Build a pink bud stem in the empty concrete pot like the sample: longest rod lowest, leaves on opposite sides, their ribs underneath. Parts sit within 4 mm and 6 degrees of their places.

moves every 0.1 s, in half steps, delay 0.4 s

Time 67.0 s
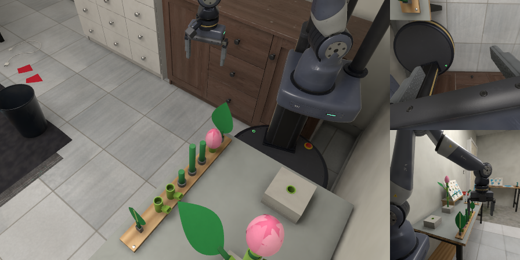C550 R512652452500600500406500533110e583546454

hold
B499498502
B498491507
B496482514
B493474521
B491466527
R500500502 B490459533
B489452539
B487445545
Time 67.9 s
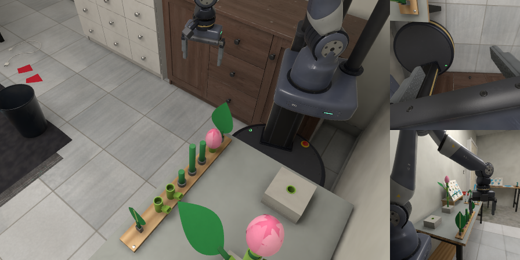C550 R506652452500600500404500529110e577546457

B486441548
B486438550
B485434553
B485433553
B485432555
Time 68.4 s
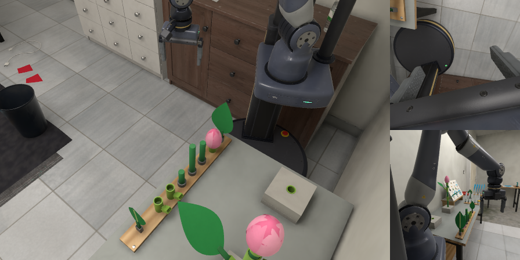C550 R487652450500600500401500515110e556546465

B485433554
B485435552
B486440548
B487443547
B488449542
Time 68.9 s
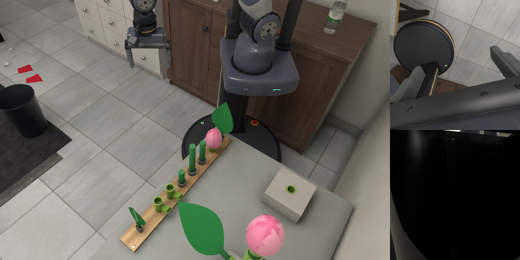C550 R458652440500600500400500492110e525546471

B489454537
B491462530
B493470524
B494479518
B496487511
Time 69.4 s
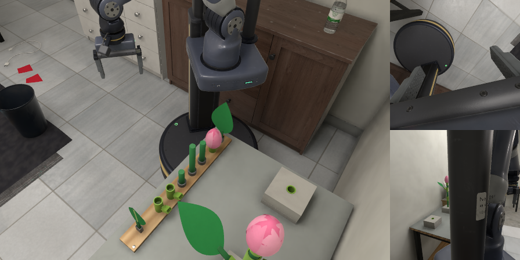C550 R440652430500600500403500476110e500546470

B499494505
B501494508
B502486519
B503475533
B505466545
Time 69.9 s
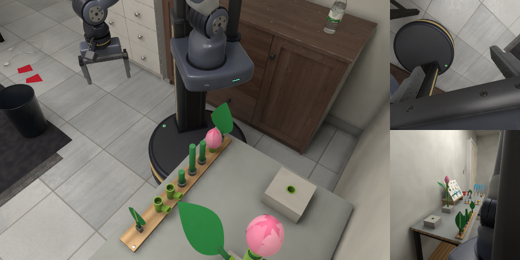C550 R435652426500600500404500471110e491546469

B506460554
B508454563
B509448570
B510445574
B510445575
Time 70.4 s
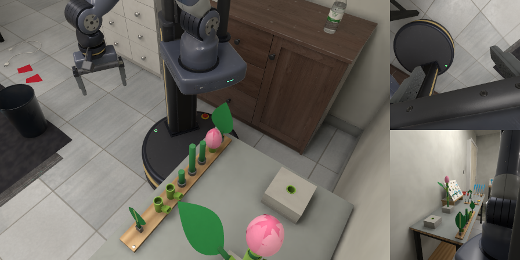C550 R433652410500600500409500459110e482546460

B510446574
B509449570
B507454563
B506458557
B505465547
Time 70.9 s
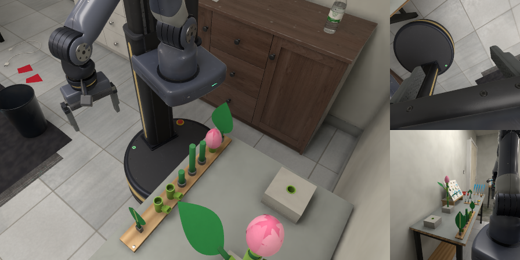C550 R436652377500600501424500435110e470546438

B504474535
B502484521
B501494509
hold
hold
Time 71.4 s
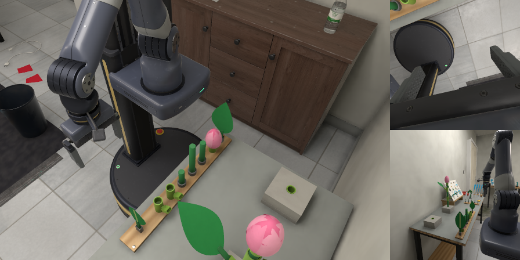C550 R444652353500600501439501421110e464546422

hold
hold
hold
hold
R500494500
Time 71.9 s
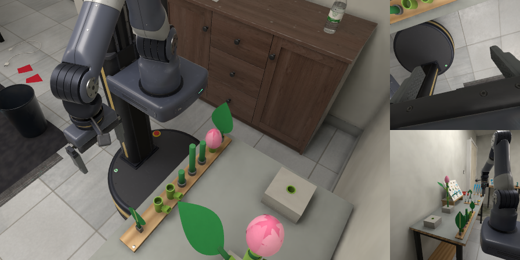C550 R445652353500600501439500421110e464546420

R500482500e500482500
R500468502e500466498
R500462502e500460498
R500470500e500468498
R500482500e500482498
hold
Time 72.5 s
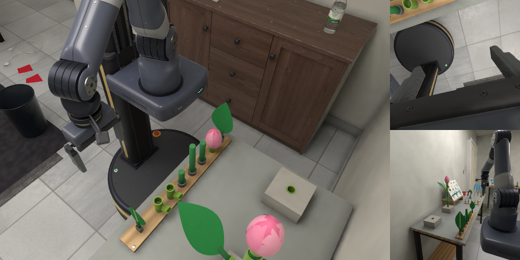C550 R444648353500600500439500421110e464543421

hold
hold
hold
R530502510
R561506520
R584510529
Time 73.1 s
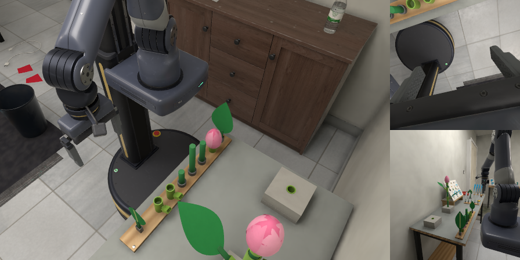C550 R444644353500600501439500421110e464538420

R595510534500502500460
R599510536500502500460
R599512536500502498460
R601512535500500498460
R599512536500500498460
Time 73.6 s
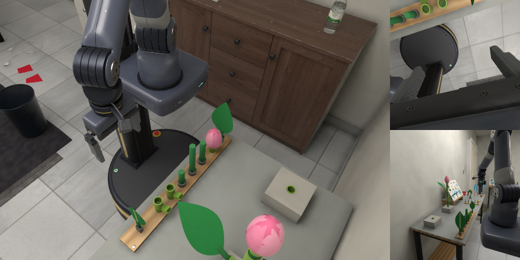C550 R464646359499600500439500421103e470536426

R599514534500500498462
R597518534
R580522528
R559524521
R534516510
